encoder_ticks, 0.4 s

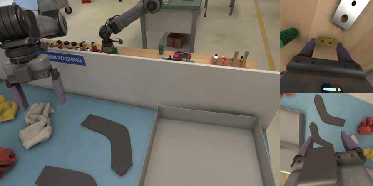R joints 25 -2 -1 92 -6 -102 7, 598 -221 385, 24 0 -97, 0 -100 0, 94. L joints -10 1 -112 64 22 -65 -12, -147 -63 33, 0 0 -100, 97 -24 0, 72. Torso joints 787. Base. Camera 1017 15 727, -75 6 -66, 16 98 -9
2331,2031,2036,3089,1981,883,2128,94,1938,2064,772,2774,2301,1311,1917,72,787,0,0,2048

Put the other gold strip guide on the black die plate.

2331,2031,2036,3089,1981,883,2128,94,1937,2062,774,2761,2293,1323,1915,72,787,0,0,2048
